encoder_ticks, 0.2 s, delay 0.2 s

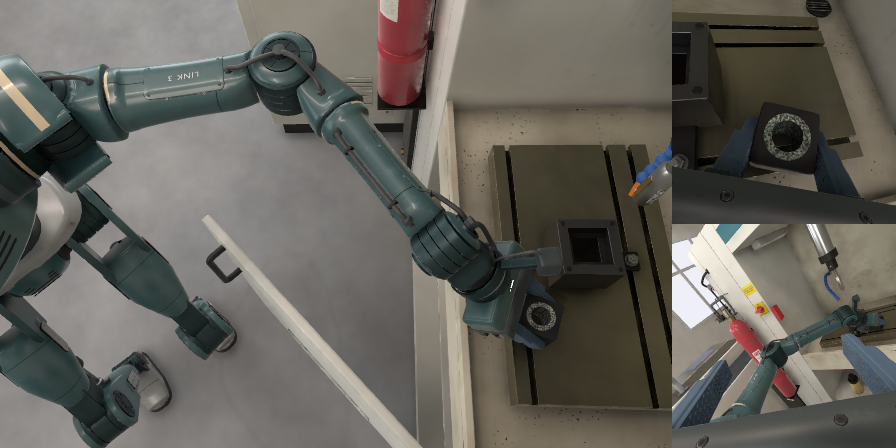R joints 85 17 -33 125 77 -62 -130, 299 73 1317, 18 98 -7, 93 -19 -32, 110. L joints 94 59 -98 67 63 -51 -134, 660 523 962, 64 30 -71, 43 -90 0, 50. Torso joints 341. Camera 623 252 1669, -33 23 -92, 68 73 -7
3013,2242,1676,3472,2927,1339,569,110,3120,2716,928,2815,2768,1469,525,50,341

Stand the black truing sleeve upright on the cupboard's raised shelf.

3011,2243,1676,3475,2926,1339,571,110,3156,2858,899,3156,2643,1364,728,41,342
